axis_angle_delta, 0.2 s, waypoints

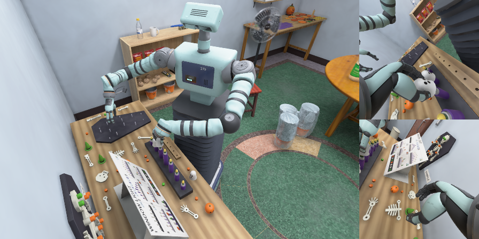R 421 -351 250, 0 0 -100, 91 42 0, 45, tips 12 11 104, 20 68 105, 5 68 105. L 387 -82 165, 0 0 -100, 44 90 0, 29, tips 13 -17 105, 20 -58 105, 6 -59 105. Base. Camera 994 382 957, -67 -37 -65, -47 88 -2

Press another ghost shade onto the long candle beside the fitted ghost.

right position: 0.0 0.0 0.0; rotation: -1.00 0.04 -0.05 0.1; gripper: 4.5; thumb: 0.0 -0.1 0.0; index: 0.0 0.0 0.0; middle: 0.0 0.0 0.0
left position: 0.0 0.1 -1.2; rotation: 0.12 -0.23 0.97 1.8; gripper: 2.6; thumb: 0.0 -0.3 0.0; index: 0.0 0.2 -0.1; middle: 0.0 0.0 0.0
base: 0.0 0.0 0.0
